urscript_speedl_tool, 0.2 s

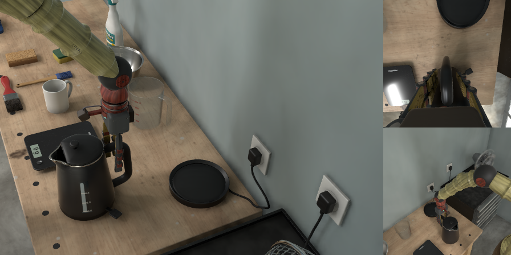R -165 917 935, -5 100 -2, 40 0 -92, 52. Camera 1934, 3 65 76, 100 -5 0

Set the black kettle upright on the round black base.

speedl(in_tool([0.001, 0.000, 0.006, 0.00, 0.00, 0.00]), a=5)
rq_move(154)
